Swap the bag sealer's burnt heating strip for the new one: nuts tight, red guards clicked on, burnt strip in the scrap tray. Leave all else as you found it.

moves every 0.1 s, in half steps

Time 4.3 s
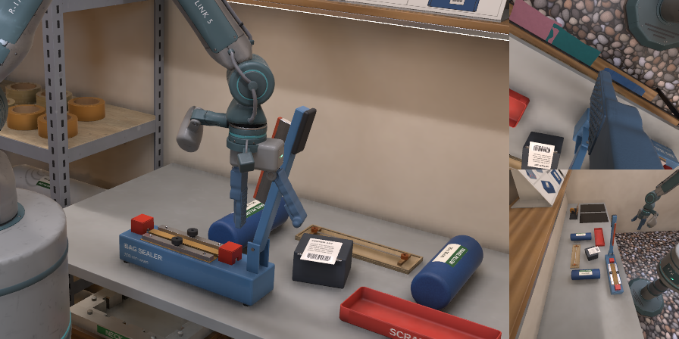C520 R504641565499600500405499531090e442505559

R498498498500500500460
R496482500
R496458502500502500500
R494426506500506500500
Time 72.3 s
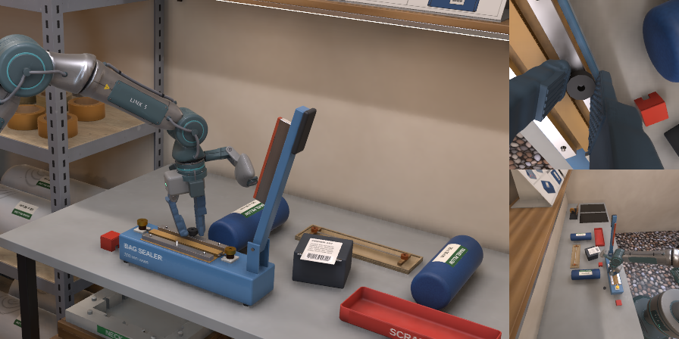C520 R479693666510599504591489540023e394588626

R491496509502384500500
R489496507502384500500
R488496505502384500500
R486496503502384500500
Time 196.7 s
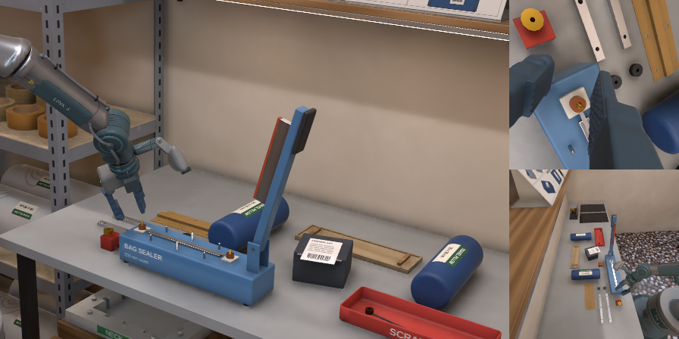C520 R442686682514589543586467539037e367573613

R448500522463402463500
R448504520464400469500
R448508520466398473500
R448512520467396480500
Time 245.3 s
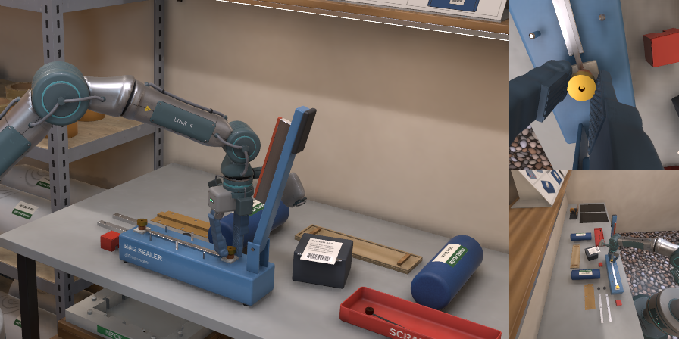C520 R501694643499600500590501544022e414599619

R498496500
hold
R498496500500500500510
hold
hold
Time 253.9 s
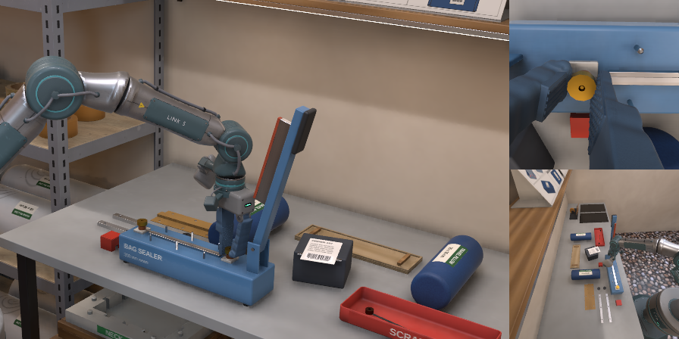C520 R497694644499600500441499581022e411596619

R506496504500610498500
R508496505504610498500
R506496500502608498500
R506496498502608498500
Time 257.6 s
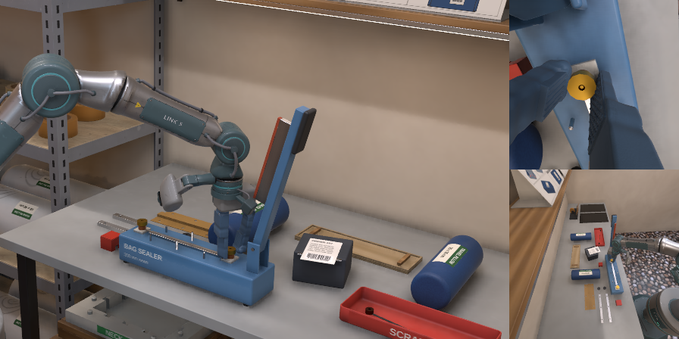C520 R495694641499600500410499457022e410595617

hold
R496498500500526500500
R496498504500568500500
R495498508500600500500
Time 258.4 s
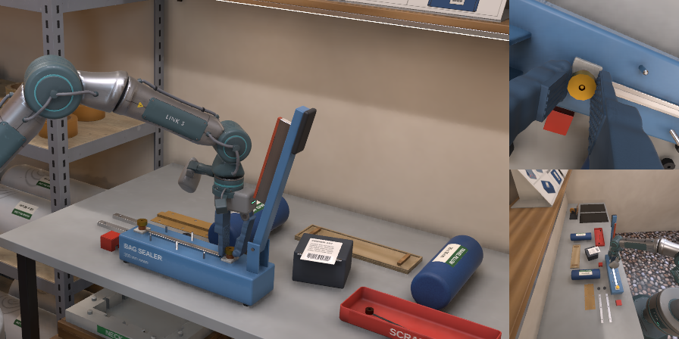C520 R496694643499600500416499554022e411596619

R504496506500612498500
R506496504500612498500
R506498502502614498500
R506496500504614498500
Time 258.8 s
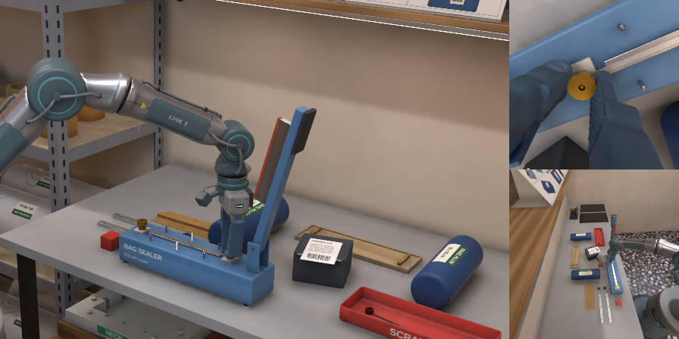C520 R498694644499600500481500598022e412597619

R506496498502614500500
R506496496500614500500
R506496494500614498500
R504496496500590498500
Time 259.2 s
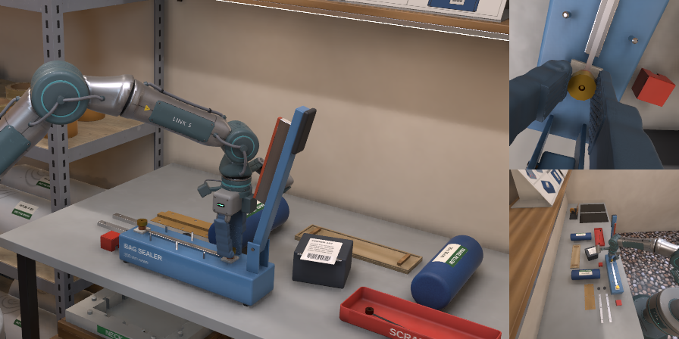C520 R500694644499600500558500581022e413599619

R500496498500546498500
hold
R498496500498504500500
hold
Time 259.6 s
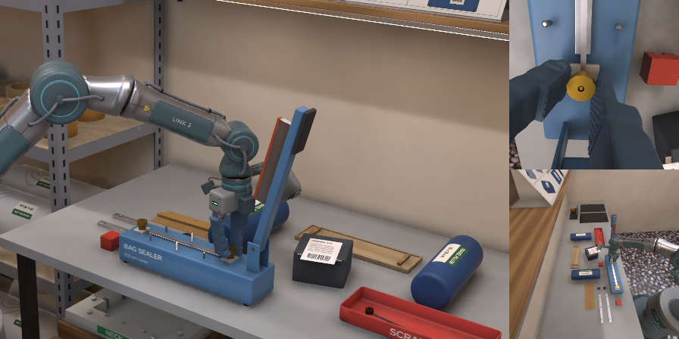C520 R500694644500600500573500569023e413599619

hold
R498496500500502500510
hold
hold
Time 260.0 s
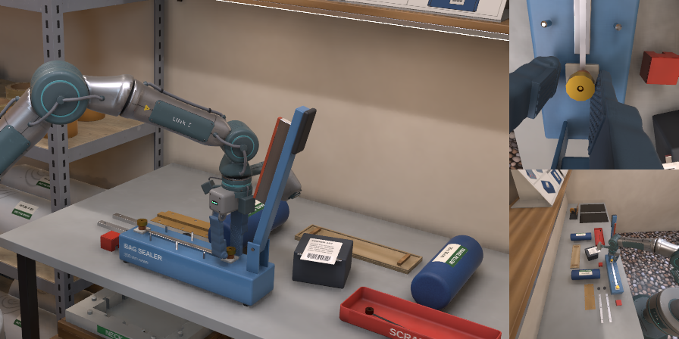C520 R500694644500600500573500568033e413599619

hold
R496498502500474500500
R493498508500428500500
R489498509500392500500
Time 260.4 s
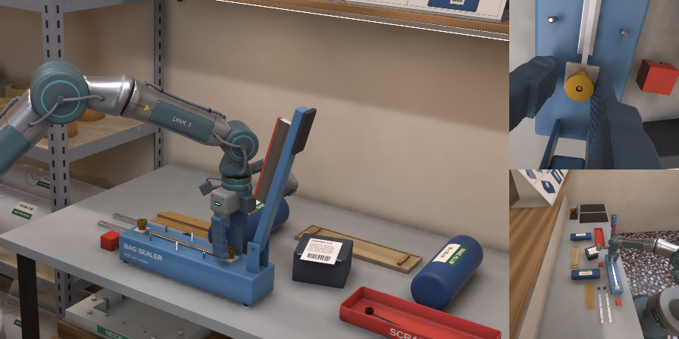C520 R500694644500600500556500583033e413599620

R485496507500380500500
R482496501500378500500
R482496497502378500500
R484496493500392502500
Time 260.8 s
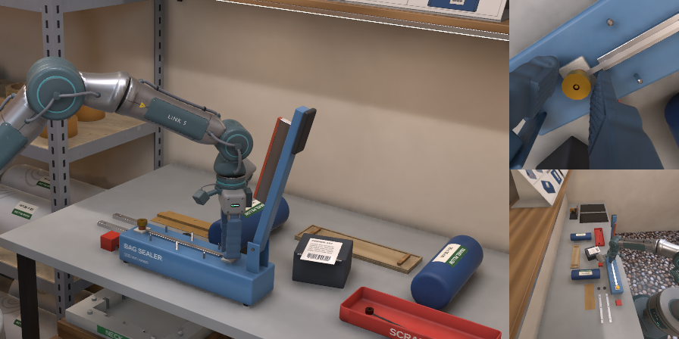C520 R497694645500600500471500596033e411597620

R491498491500414502500
R494498494500444500467
R496498494500474500500
R496496498
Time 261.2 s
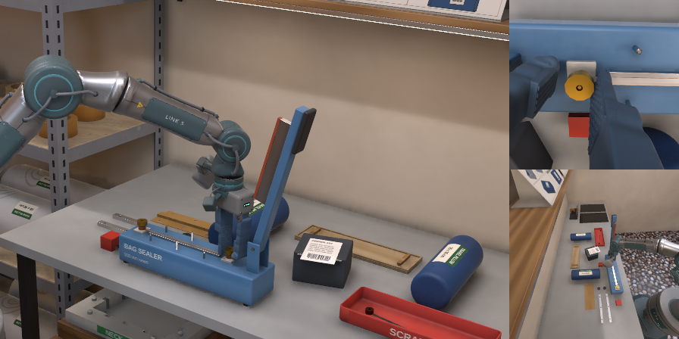C520 R496694644500600500432500573032e410596619

hold
hold
hold
R498496502500522500500
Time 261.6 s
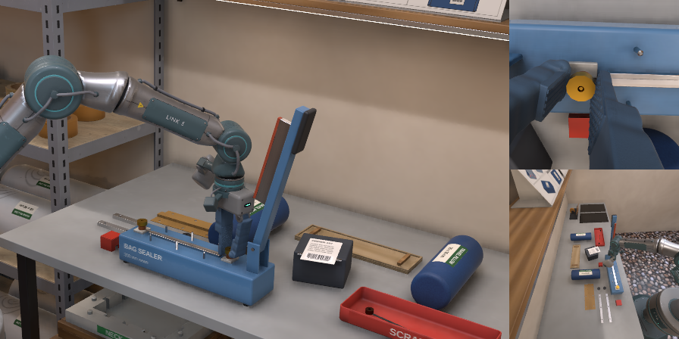C520 R496694644499600500432499573023e411596619

R502496502500558500500
R504496502500566500500
R502496500500540500500
hold
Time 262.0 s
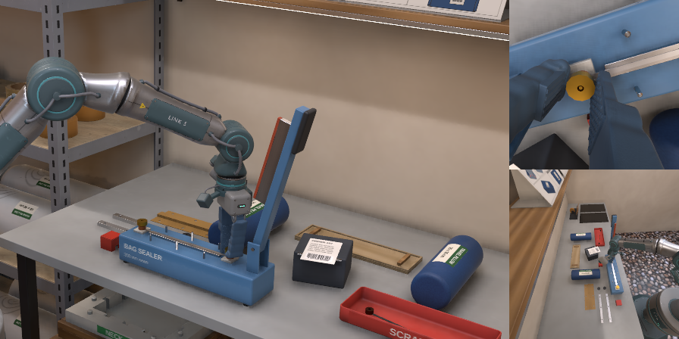C520 R497694644499600500461499592024e412597619

R498496500500502498500
hold
hold
R502496500500538500500
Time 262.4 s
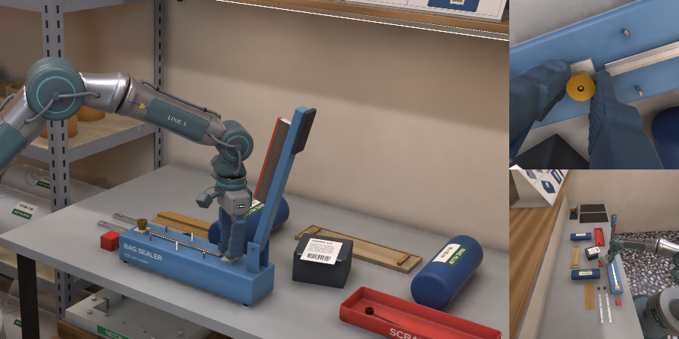C520 R497694644499600501462499592023e411597619

R504496500500570500500
R502496500500556500500
R500496500500522498500
hold
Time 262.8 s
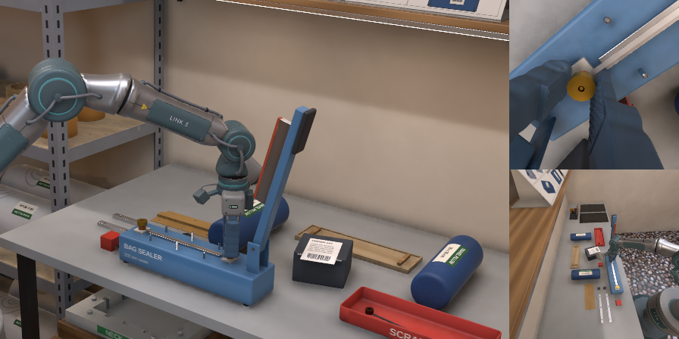C520 R498694644499600501494499600022e412597619

hold
R502496500500540500500
R504496498500574500500
R504498498500558500500
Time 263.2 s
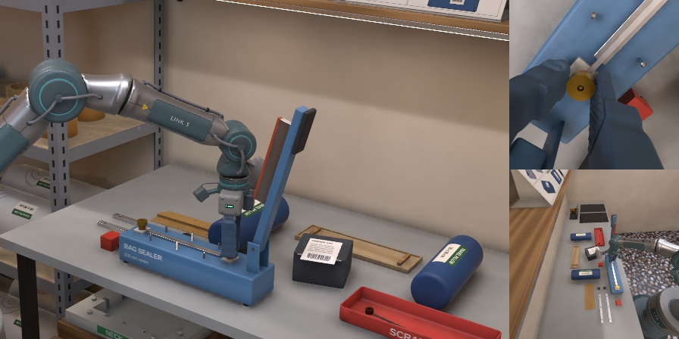C520 R499694645499600501520500598024e413598619

R500498498500524498500
hold
hold
R496498500500500500510
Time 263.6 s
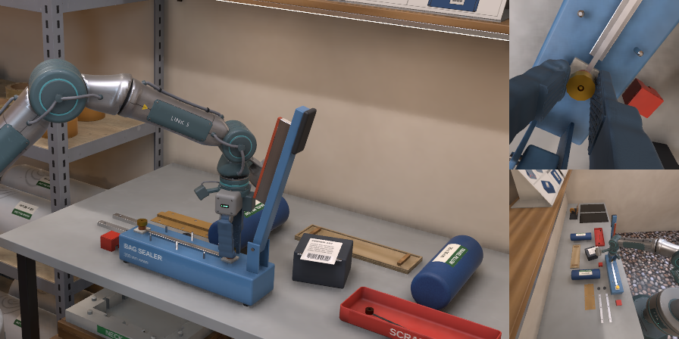C520 R499694644500600501530499595023e413598619

R496498500500500500503
hold
hold
R498496498
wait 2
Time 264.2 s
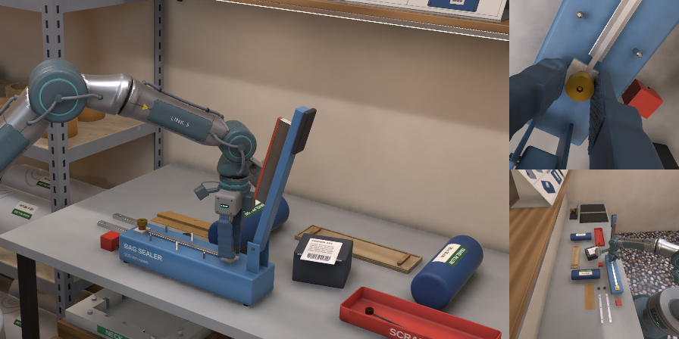C520 R499694645500600501530500595027e413598619

hold
hold
R494492500500452500506
R488486501500412500500
R488472503500430500500
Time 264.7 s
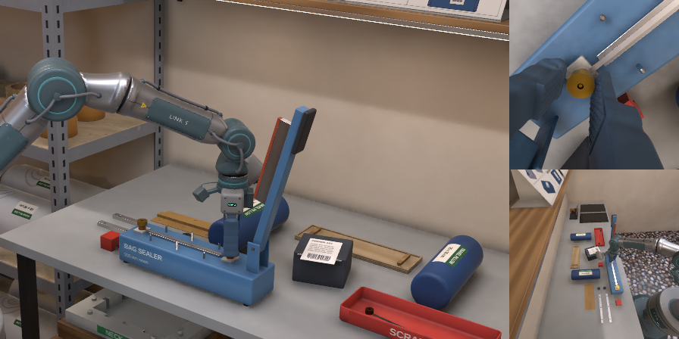C520 R498693645500600501492499600032e412597619

R491460507498470500500
R490454521494474496493
R483454541489456489500
R469464568481436487500
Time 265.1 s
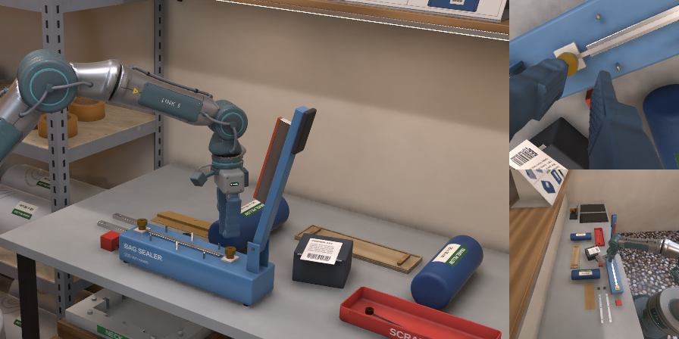C520 R495684651505600495465506594026e407594622

R461478591475422486500
R456490605469416488500
R456496607467414490500
R454500607462414493500
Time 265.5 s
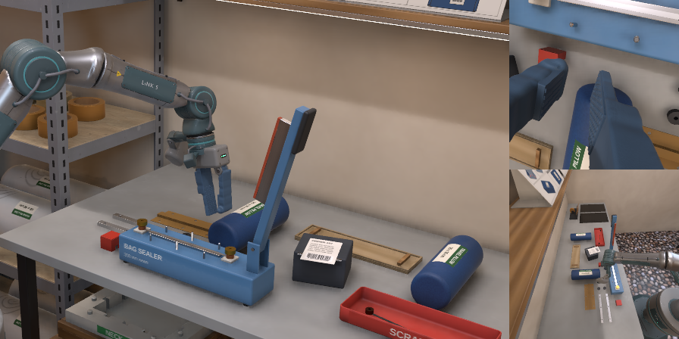C520 R486683673521596481420528552026e398591633

R454502607460416495500
R454506609456418499500
R454508607452422503500
R456516607447424506500
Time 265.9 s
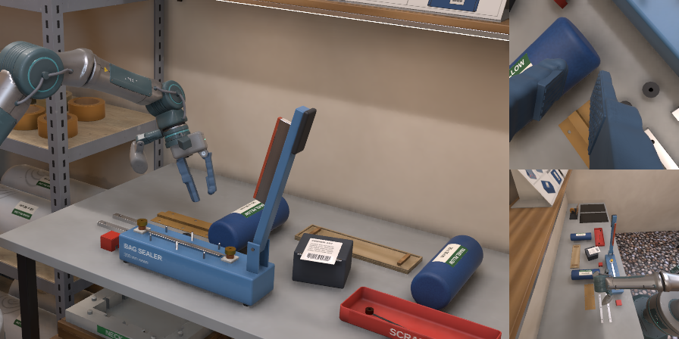C520 R477684696537587467407535487026e392596648

R456522605445426508500
R456532603441428510500
R459540597439432512500
R464556580441438514500
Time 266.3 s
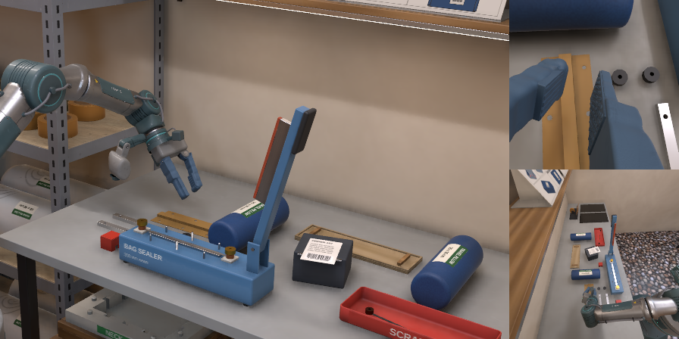C520 R469692717551573456428509432026e389609667

R474564558445448514500
R484558533455460511500
R493546516469474508500
R498522502486488505500
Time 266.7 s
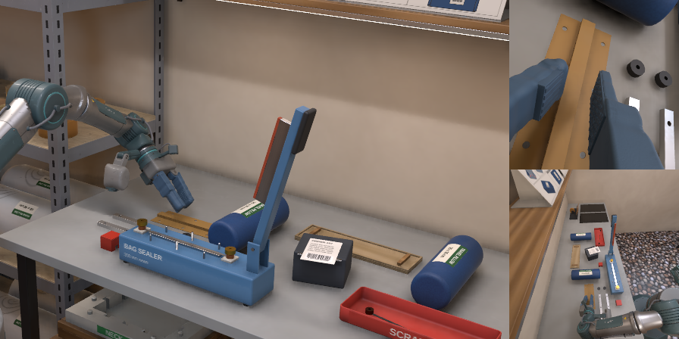C520 R466704724558564450448482416026e387622679

R498506498496496502500
hold
hold
R500512500
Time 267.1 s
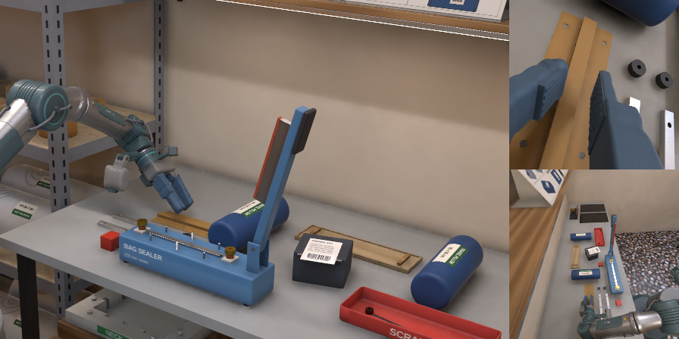C520 R466704723559564450449481416026e387623679

R500528500
R500534500
R500526500500498500500
R500514500
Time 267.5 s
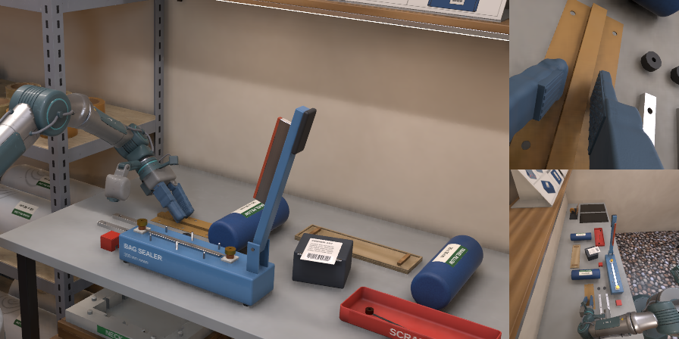C520 R466711724559564450449481416025e388626681

R500502500500500500474
hold
R498500500
hold
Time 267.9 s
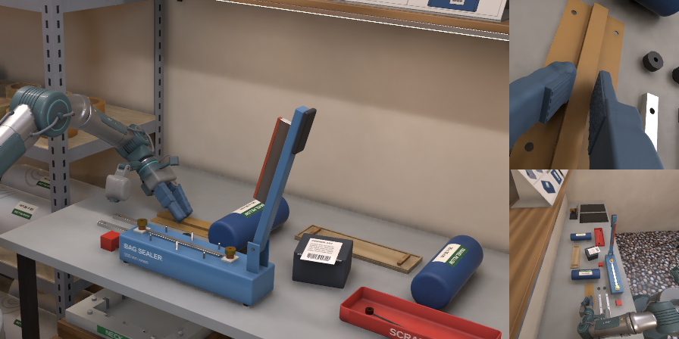C520 R466711724559564450449481416018e388627681

hold
hold
R498494498
R498484498
R496456496
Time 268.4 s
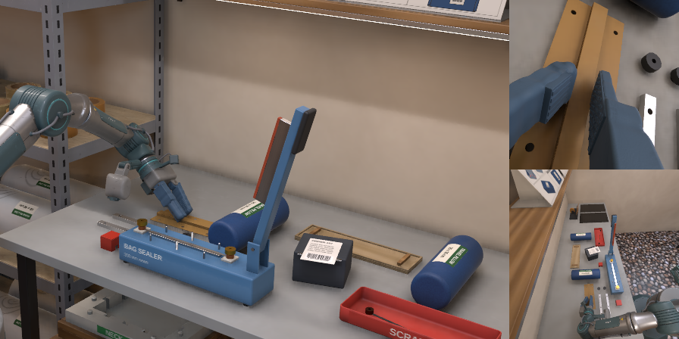C520 R466709724559564450449481416018e388627681

R494428494
R493400483
R490386471500502500500
R484390445
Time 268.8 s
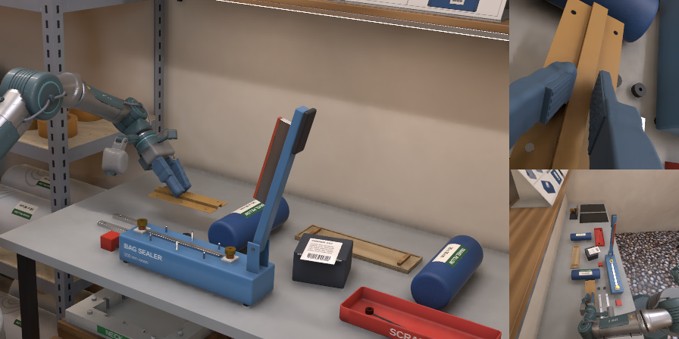C520 R465689720558564450449481416018e385615675

R478410418
R474446394498502500500
R473476380498504500500
R483494374
